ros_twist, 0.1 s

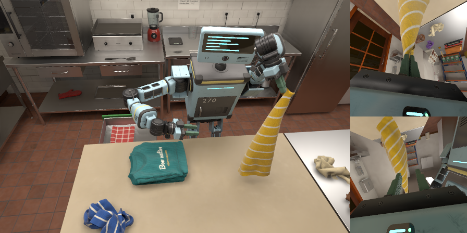R 431 -214 1194, -2 98 -21, -100 -2 0, 37. L 508 127 1493, 39 46 -80, -66 74 10, 3. Base. Camera 1210 -435 2004, -74 10 -67, 11 99 3

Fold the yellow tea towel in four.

right_twist: {linear: {x: 0.000, y: 0.000, z: 0.000}, angular: {x: 0.00, y: 0.00, z: 0.00}}
right_gripper: {position: 0.037}
left_twist: {linear: {x: 0.000, y: 0.000, z: 0.000}, angular: {x: 0.00, y: 0.00, z: 0.00}}
left_gripper: {position: 0.004}
cmd_vel: {linear: {x: 0.000, y: 0.000}, angular: {z: 0.00}}
